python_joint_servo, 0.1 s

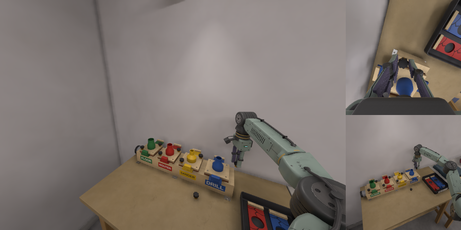R joints 34 106 -87 59 103 -101 94, 862 -36 144, 0 0 -100, -93 -38 0, 26. Torso joints 592. Base. Camera 240 42 568, 85 43 -29, 45 -89 0
arm.servo_j([0.590, 1.857, -1.518, 1.027, 1.792, -1.763, 1.649])
arm.gripper.move(0.026)
torso.move(0.592)
base.move(0.000, 0.000, 0.000)

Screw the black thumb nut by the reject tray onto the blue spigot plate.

arm.servo_j([0.524, 1.872, -1.535, 1.014, 1.811, -1.759, 1.641])
arm.gripper.move(0.022)
